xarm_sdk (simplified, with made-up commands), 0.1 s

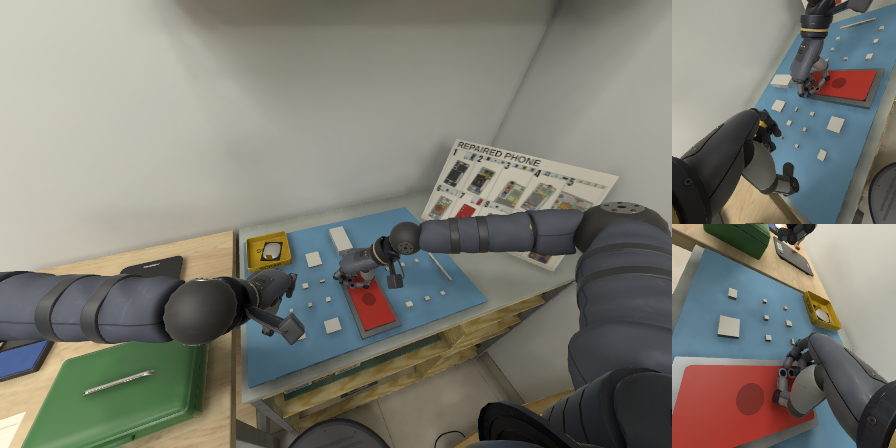R 450 -146 910, -2 3 -100, 44 90 2, 6, tips 18 31 106, 18 60 108, 7 44 67, -10 42 59, -21 40 54. L 370 32 1014, 0 0 -100, -86 51 0, 28, tips 16 -17 107, 16 -77 107, 6 -43 74, -10 -40 66, -21 -39 60. Base. Camera 131 -20 1458, 71 -18 -68, -24 -97 0
right.set_servo_cartesian([449.8, -146.1, 910.0, 178.9, -1.9, 154.0])
right.set_gripper_position(50)
right.move_thumb(17.5, 31.4, 106.3)
right.move_index(18.2, 60.4, 107.7)
right.move_middle(6.7, 43.7, 66.8)
right.move_ring(-10.3, 41.7, 59.2)
right.move_little(-21.3, 40.2, 54.1)
left.set_servo_cartesian([369.5, 32.4, 1014.2, 180.0, -0.2, -120.9])
left.set_gripper_position(249)
left.move_thumb(16.4, -17.0, 106.5)
left.move_index(16.3, -76.6, 107.4)
left.move_middle(6.0, -43.5, 74.4)
left.move_ring(-10.0, -40.1, 66.0)
left.move_little(-21.1, -38.9, 59.9)
base.move(0.0, 0.0, 0.0)

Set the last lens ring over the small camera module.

right.set_servo_cartesian([449.8, -146.2, 910.1, 178.9, -1.9, 154.0])
right.set_gripper_position(62)
right.move_thumb(17.5, 31.1, 106.3)
right.move_index(18.2, 61.9, 107.6)
right.move_middle(6.6, 43.7, 70.8)
right.move_ring(-10.3, 39.7, 62.2)
right.move_little(-21.3, 40.2, 56.1)
left.set_servo_cartesian([369.4, 32.3, 1014.3, 180.0, -0.2, -120.9])
left.set_gripper_position(247)
left.move_thumb(16.2, -17.0, 106.2)
left.move_index(16.4, -76.5, 107.3)
left.move_middle(5.9, -44.0, 74.0)
left.move_ring(-10.0, -40.9, 65.1)
left.move_little(-20.7, -38.8, 60.0)
